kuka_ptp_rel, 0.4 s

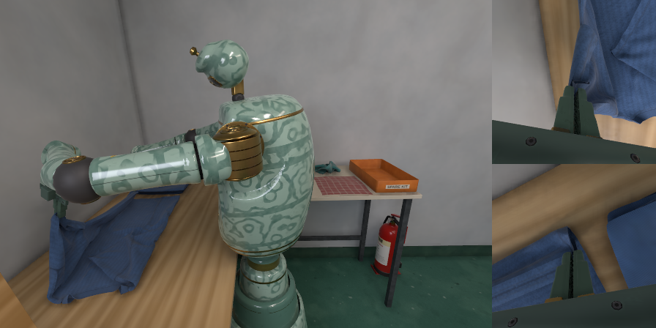R joints 74 38 -75 47 89 -72 -135, 658 -414 873, 33 -7 -94, -23 -97 0, 2. L joints 92 16 -87 68 -134 85 -82, 649 71 1004, 38 -11 -92, -86 34 -39, 4. Torso joints 344. Base. Camera 34 728 1357, 2 -95 -31, -100 -1 -4

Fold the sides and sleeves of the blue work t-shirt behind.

R: PTP_REL {A1 1.47, A2 4.87, A3 0.72, A4 7.29, A5 3.66, A6 -7.50, A7 2.89}
R: GRIP(0.0)
L: PTP_REL {A1 0.22, A2 3.28, A3 -2.83, A4 12.03, A5 1.26, A6 5.98, A7 3.55}
L: GRIP(5.0)
